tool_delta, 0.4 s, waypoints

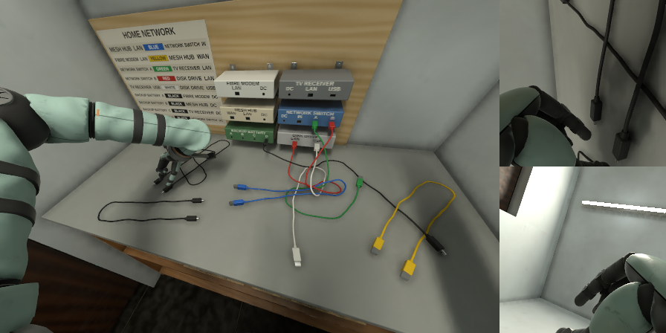R 134 -249 197, -52 -36 77, -30 -77 -56, 16, tips 13 20 104, 13 60 105, 6 36 62. L -302 374 341, -41 76 -51, 77 0 -63, 16, tips 13 -19 105, 13 -59 106, 5 -37 62. Base. Head 17 27. Camera 415, -6 70 71, 100 9 0

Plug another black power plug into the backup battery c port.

R500500500500500500501t500501500i500500500m500501499 L520501524499499497501t500500500i500499500m500500500 B500500500
